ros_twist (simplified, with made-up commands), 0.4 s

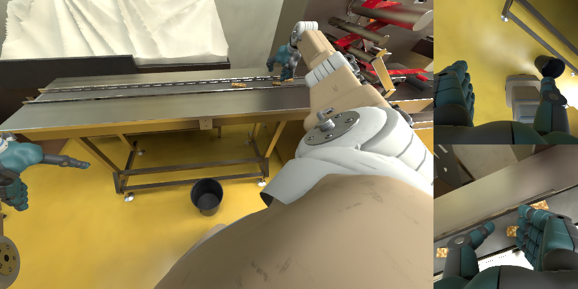R 514 -915 983, 42 -40 -82, -81 -56 -15, 50, tips 0 -39 180, 43 36 183, 14 36 183, -14 36 183, -43 36 183. L 657 241 880, 0 0 -100, 0 -100 0, 156, tips 0 97 180, 43 -93 183, 14 -93 183, -14 -93 183, -43 -93 183. Camera 86 -55 1371, 47 -42 -78, -66 -75 0

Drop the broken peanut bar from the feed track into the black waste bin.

right_twist: {linear: {x: -0.004, y: -0.001, z: -0.016}, angular: {x: -0.61, y: 0.56, z: 1.16}}
right_gripper: {position: 0.050}
right_thumb: {thumb_x: 0.000, thumb_y: 0.000, thumb_z: 0.000}
right_index: {index_x: 0.000, index_y: 0.000, index_z: 0.000}
right_middle: {middle_x: 0.000, middle_y: 0.000, middle_z: 0.000}
right_ring: {ring_x: 0.000, ring_y: 0.000, ring_z: 0.000}
right_little: {little_x: 0.000, little_y: 0.000, little_z: 0.000}
left_twist: {linear: {x: 0.000, y: 0.000, z: 0.000}, angular: {x: 0.00, y: 0.00, z: 0.00}}
left_gripper: {position: 0.156}
left_thumb: {thumb_x: 0.000, thumb_y: 0.000, thumb_z: 0.000}
left_index: {index_x: 0.000, index_y: 0.000, index_z: 0.000}
left_middle: {middle_x: 0.000, middle_y: 0.000, middle_z: 0.000}
left_ring: {ring_x: 0.000, ring_y: 0.000, ring_z: 0.000}
left_little: {little_x: 0.000, little_y: 0.000, little_z: 0.000}
